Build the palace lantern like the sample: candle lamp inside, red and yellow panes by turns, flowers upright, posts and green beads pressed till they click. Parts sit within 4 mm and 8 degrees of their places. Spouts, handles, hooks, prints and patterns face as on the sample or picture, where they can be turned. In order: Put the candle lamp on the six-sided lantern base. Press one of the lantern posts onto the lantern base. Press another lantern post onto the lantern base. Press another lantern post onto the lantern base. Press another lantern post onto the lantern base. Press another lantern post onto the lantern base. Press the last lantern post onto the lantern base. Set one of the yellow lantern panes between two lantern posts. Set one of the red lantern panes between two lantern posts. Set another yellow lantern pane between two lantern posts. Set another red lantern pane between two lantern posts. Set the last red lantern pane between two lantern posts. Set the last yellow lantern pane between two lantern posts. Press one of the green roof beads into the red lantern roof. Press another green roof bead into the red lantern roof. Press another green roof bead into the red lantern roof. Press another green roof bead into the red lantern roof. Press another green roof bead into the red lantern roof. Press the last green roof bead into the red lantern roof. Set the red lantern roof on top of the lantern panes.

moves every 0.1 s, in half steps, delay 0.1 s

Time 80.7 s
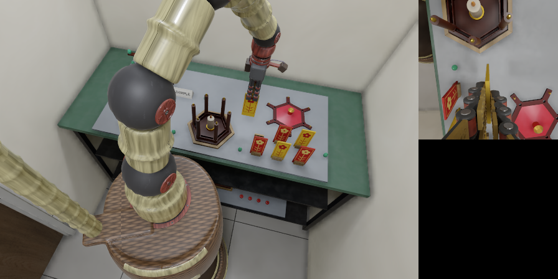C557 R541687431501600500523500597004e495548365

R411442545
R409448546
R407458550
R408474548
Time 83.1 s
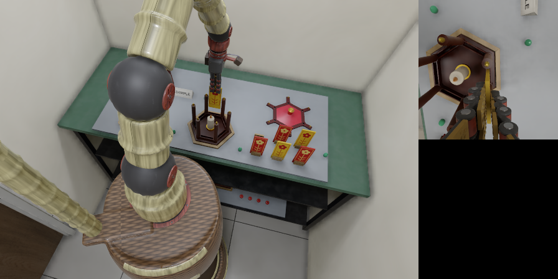C557 R510707449500600499524501597004e488559383

R498540495
R499520497
R499516497
R499508497
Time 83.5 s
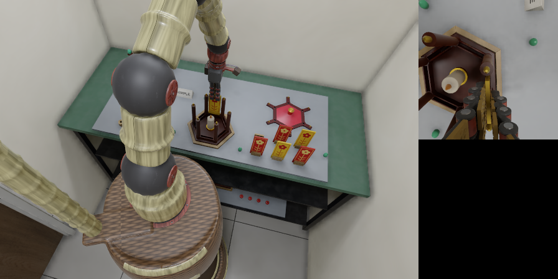C557 R510714448500600500524500597004e489563386

hold
hold
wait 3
R499494497
hold
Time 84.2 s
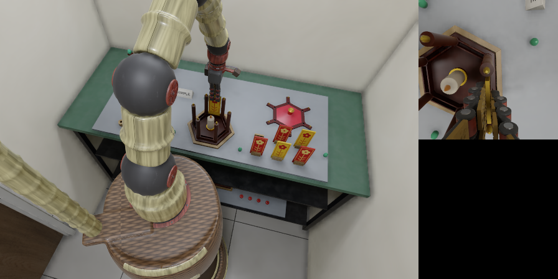C557 R510715448500600500524500597004e489563386

hold
hold
R499506497
R499514497
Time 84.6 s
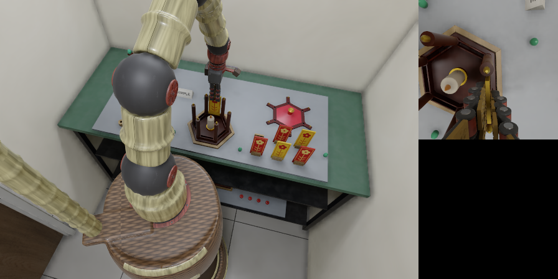C557 R510715448500600500524500597004e489564387

R499516497
R499512497500500500513
hold
hold
